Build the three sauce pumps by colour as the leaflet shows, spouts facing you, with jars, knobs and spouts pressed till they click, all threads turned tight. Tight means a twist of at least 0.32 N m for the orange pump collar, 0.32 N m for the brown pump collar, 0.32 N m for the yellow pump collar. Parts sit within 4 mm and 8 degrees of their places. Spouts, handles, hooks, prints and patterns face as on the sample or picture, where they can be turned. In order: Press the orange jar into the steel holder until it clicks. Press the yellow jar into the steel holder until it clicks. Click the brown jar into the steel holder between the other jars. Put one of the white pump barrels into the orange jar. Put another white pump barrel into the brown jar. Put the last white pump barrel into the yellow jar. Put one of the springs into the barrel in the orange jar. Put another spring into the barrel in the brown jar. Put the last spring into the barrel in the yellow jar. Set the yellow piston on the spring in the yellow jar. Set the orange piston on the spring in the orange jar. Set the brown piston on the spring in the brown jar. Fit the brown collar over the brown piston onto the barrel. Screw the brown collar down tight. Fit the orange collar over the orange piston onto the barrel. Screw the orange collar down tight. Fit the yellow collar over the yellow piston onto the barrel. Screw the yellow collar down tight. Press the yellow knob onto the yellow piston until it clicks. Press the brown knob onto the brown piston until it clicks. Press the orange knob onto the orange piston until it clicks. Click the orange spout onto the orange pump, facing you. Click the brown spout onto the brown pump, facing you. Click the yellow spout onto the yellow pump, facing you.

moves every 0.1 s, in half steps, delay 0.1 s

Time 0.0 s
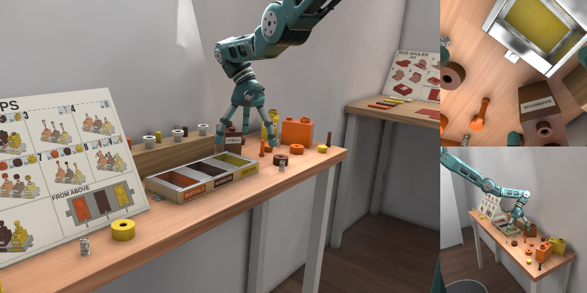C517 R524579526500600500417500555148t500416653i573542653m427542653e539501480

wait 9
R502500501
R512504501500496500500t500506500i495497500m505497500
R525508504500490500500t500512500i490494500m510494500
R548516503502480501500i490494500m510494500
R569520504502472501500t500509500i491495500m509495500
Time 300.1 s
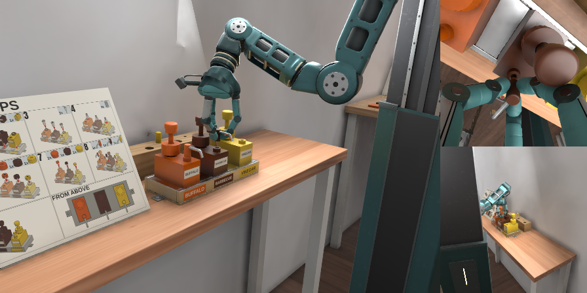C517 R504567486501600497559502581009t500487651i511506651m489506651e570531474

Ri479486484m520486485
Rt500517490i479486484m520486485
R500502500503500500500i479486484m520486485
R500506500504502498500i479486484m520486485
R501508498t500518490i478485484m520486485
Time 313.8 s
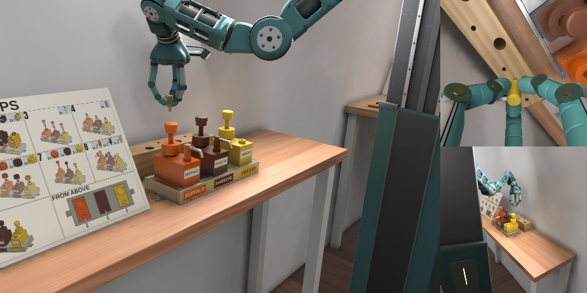C517 R472551508500600500472500404009t500488651i512507651m489506651e531509477

hold
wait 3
R500500503
R500500503500502500500
hold
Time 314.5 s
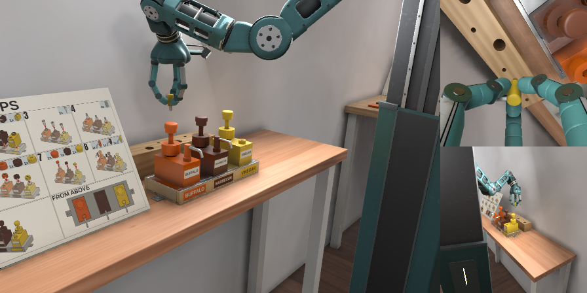C517 R472551508500600500472500404009t500488651i512507651m489506651e530509478

hold
hold
B494500500
B482500500
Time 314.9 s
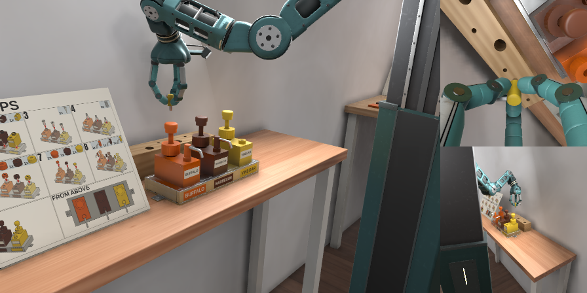C517 R472551508500600500471500404009t500488651i512507651m489506651e530509478

R503498500 B468500500
B457500500
B447500500
B439500501
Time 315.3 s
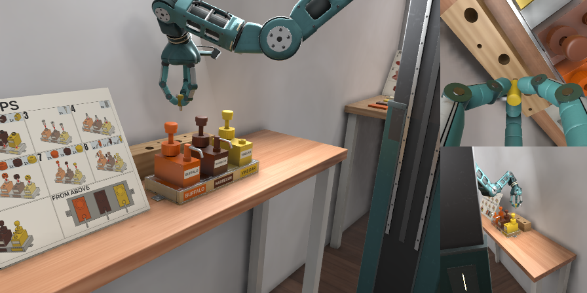C517 R481551512500600500471500404009t500488651i512507651m489506651e540509483

B434500501
B432500501
B433500501
B436500501
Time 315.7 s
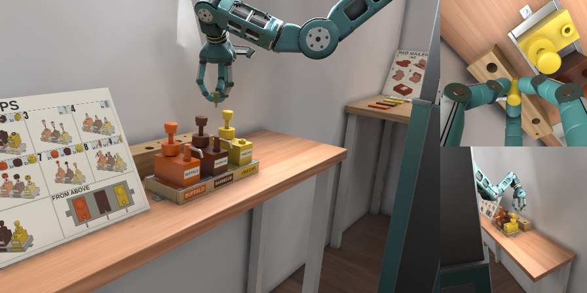C517 R505551525500600500471500404009t500488651i512507651m489506651e563509495

B443500501
B452500500
Rm520489487 B462500500
B474500500
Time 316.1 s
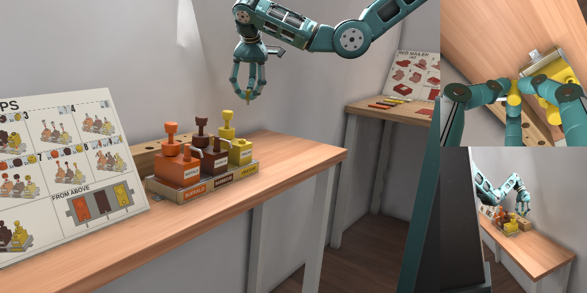C517 R527550537500600499472499404009t500488651i512507651m489506651e584509507

B488500500
hold
hold
hold
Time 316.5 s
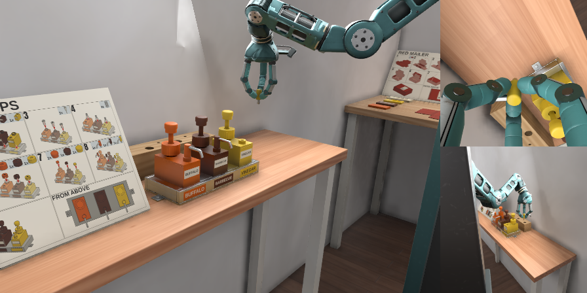C517 R532551540500600499472499404009t500488651i512507651m489506651e590509510

hold
hold
R502500501500504500500
R497506498500510500500
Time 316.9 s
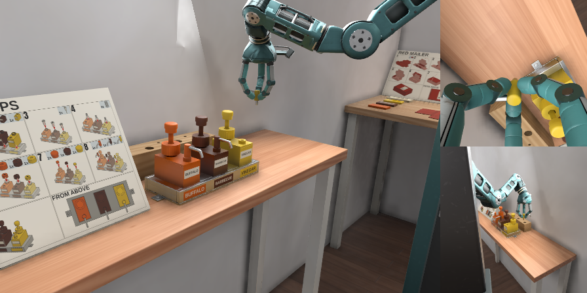C517 R531551540500600500472500404009t500488651i512507651m489506651e589509510

R491514496500520500500
R488522496499528502500
R488524496499536502500
R490524497499540502500
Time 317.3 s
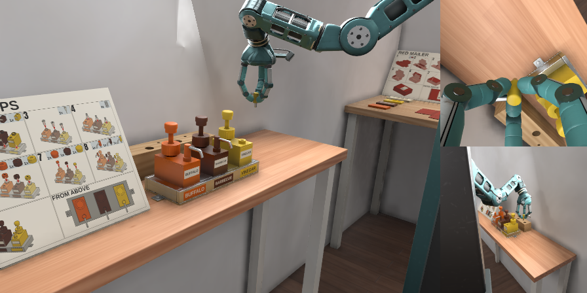C517 R530553539500600499460499408009t500488651i512507651m489506651e587506510

R490524497499540502500
R488524496499540504500
R488522493499540504500
R489520492499540504500
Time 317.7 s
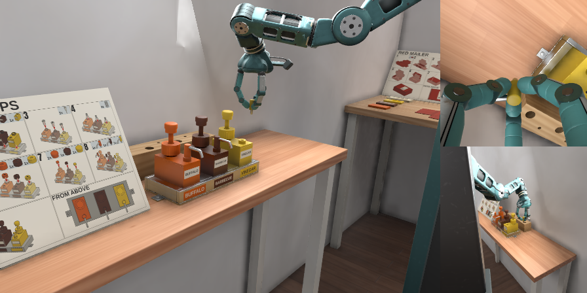C517 R528559539498600499436498423009t500488651i512507651m489506651e582500512

R492518491498540503500
R493514492499540504500
R495512494498540506500
R496510492498540506500
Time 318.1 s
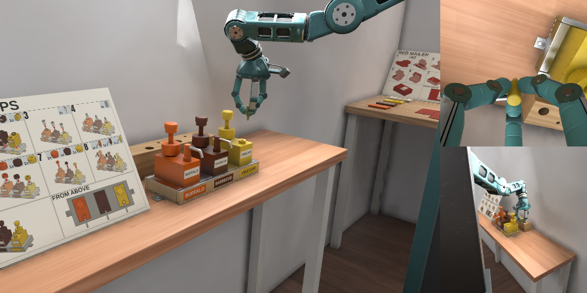C517 R526562537495600499417495444009t500488651i512507651m489506651e578494513

R494510491498540506500
R492506491498538506500
R493506492497538508500
R493506492497540508500
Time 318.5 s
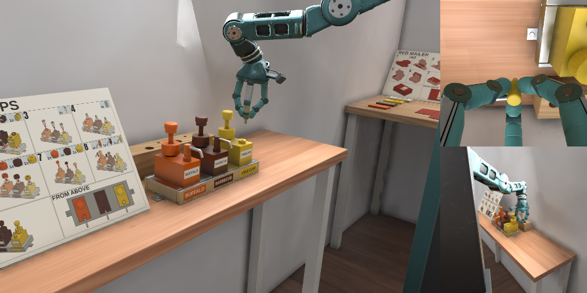C517 R524564535490600500405491470009t500488651i512507651m489506651e576489515

R494506491497540508500
R492502491497538508500
R490502490497538508500
R490498490498540506500
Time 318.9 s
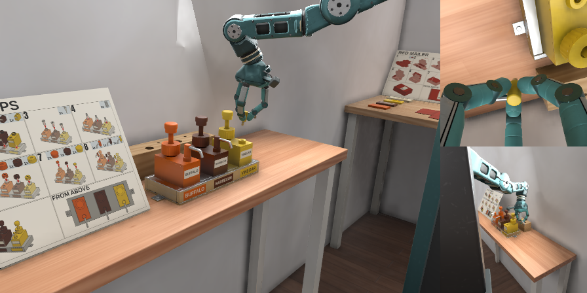C517 R523566534485599502401485497009t500488651i512507651m489506651e576489516

R490496490496540505500
R490494490496540502500
R490492490496538502500
R491490488496538502500
